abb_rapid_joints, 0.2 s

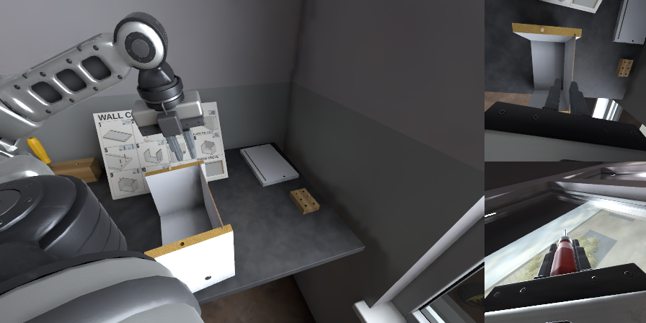R joints -15 7 0 112 52 89 146, 271 -397 1044, -4 -71 70, -46 -61 -65, 27. L joints 93 104 -63 134 102 -105 -91, 260 396 1086, 17 7 -98, 84 -54 11, 17. Torso joints 421. Base. Head 46 35. Camera 101 62 1311, 57 58 -58, 71 -70 0
T_ROB_R: MoveAbsJ [-15.3,7.3,0.0,112.2,52.2,89.4,146.1], vmax, fine, tool0;
T_ROB_R: g_MoveTo 26.8;
T_ROB_L: MoveAbsJ [92.6,104.5,-63.1,134.4,102.2,-104.8,-91.4], vmax, fine, tool0;
T_ROB_L: g_MoveTo 17.0;
Set_torso [421.0];
Set_base [0.0,0.0,0.0];
Set_head [45.5,35.3];

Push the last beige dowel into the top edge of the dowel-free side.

T_ROB_R: MoveAbsJ [-15.3,7.3,0.1,112.0,52.2,89.5,146.2], vmax, fine, tool0;
T_ROB_R: g_MoveTo 16.7;
T_ROB_L: MoveAbsJ [91.3,89.0,-61.3,134.2,99.1,-105.8,-84.7], vmax, fine, tool0;
Set_base [-0.1,0.0,0.0];
